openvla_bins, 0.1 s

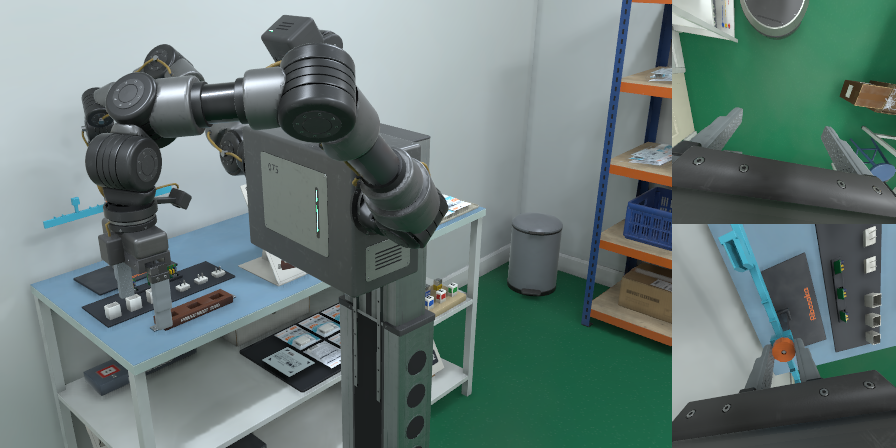R -645 -74 2006, 2 93 38, 64 28 -72, 29. L -271 112 991, 2 93 38, 64 28 -72, 110. Base. Camera 1703, -2 -93 -38

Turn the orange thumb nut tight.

128 128 128 129 167 144 0 128 128 128 128 128 128 255 128 128 128
